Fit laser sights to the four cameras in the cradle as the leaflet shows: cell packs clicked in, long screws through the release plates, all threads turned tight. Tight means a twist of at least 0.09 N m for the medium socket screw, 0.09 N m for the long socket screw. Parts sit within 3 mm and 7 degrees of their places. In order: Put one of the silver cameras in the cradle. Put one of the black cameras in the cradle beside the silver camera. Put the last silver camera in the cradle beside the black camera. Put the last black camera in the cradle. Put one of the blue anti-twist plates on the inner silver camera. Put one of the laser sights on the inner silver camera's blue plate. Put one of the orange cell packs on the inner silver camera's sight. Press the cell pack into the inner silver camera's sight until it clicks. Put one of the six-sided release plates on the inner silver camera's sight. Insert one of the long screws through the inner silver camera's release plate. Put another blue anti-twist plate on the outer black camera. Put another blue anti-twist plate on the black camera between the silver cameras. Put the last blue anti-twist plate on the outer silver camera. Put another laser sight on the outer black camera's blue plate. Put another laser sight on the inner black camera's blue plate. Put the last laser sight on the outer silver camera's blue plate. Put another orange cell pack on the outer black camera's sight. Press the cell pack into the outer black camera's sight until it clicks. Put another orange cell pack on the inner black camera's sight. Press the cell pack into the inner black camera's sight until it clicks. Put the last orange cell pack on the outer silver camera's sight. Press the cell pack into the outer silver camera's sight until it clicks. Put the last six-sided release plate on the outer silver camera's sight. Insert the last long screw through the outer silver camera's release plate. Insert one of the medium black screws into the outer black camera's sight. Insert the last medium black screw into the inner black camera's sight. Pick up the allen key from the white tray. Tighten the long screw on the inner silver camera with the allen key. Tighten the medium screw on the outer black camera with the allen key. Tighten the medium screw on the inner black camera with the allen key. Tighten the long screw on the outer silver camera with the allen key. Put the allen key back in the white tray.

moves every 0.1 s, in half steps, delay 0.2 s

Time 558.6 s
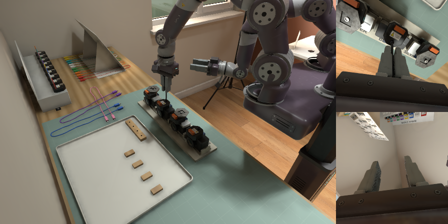C538 R529618493405500530470500405050e595549473 L499626449500600500414500551008e538516426

L504498500500386500500
L504496500500386500500
L502496498500386500500
L502498498500384500500
L502498500502386500500
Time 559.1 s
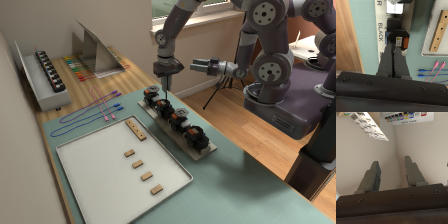C538 R529618493405500530470500405050e595549473 L499626449501600500415500447008e538517426

L502498500502386500500
L504498498500384500500
L504498498500386500500
L502498500500388500500
L502498500500384500500
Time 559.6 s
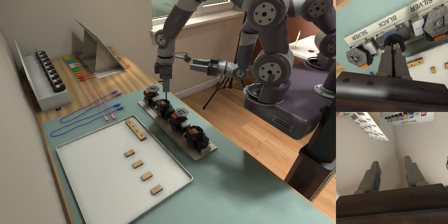C538 R529618493405500530470501405050e595549473 L499626449501600500510500401008e538516426

L502496500500386500500
L502496500502388500500
L502498498502386502500
L504498498500384500500
L502496500500394500500
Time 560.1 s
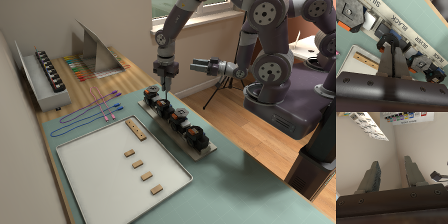C538 R529618493405500530470500405050e595549473 L499626449500600501593500463008e538516425

L502498500500434500500
hold
hold
hold
L502500498
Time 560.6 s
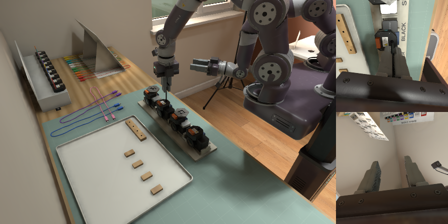C538 R529618493405500530470500405050e595549473 L499627449500600501594500535008e538516426

L502502498498500500500
L502506500
L502508500
L502506498
hold
hold
